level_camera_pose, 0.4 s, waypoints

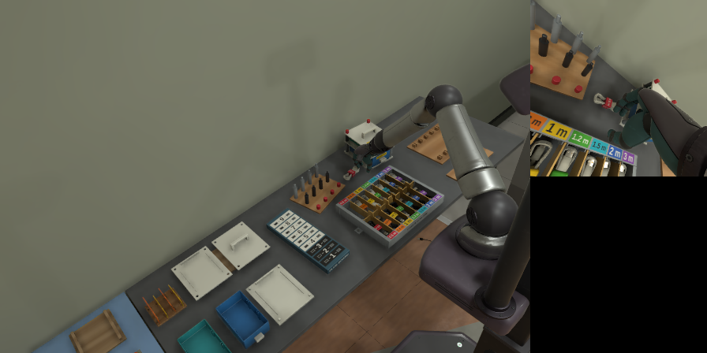R 269 1207 1354, 11 99 5, -55 1 83, 35, tips 15 22 125, 23 72 126, 6 72 125, -10 40 66, -21 39 60. Base. Camera 1298, -8 66 74, 99 12 0
R567802588511599505445501583035t500500500i500500500m500500500r500500500l500500500 B500500500

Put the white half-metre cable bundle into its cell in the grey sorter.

R554802595502600501429500570036l500500499
